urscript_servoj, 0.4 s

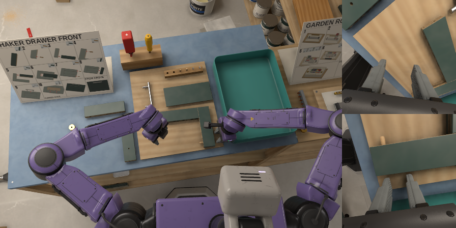R joints 104 37 55 118 73 63 -37, 396 -88 887, -2 14 -99, 99 12 0, 30. L joints 107 57 62 127 72 80 95, 391 163 954, -3 -13 -99, 79 -61 6, 51. Torso joints 796. Base. Camera 86 125 2066, 33 -1 -94, -4 -100 0
servoj([1.8097, 0.6442, 0.9669, 2.0670, 1.2803, 1.1022, -0.6380]) # right
rq_move(173) # right
servoj([1.8737, 0.9986, 1.0903, 2.2104, 1.2557, 1.4035, 1.6505]) # left
rq_move(117) # left
set_torso([0.796])
set_base([0.000, 0.000, 0.0000])

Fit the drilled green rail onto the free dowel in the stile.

servoj([2.0941, 1.2823, 0.8529, 2.1683, 1.1208, 1.5660, 0.5458]) # left
rq_move(65) # left
set_base([0.000, 0.000, -0.0005])
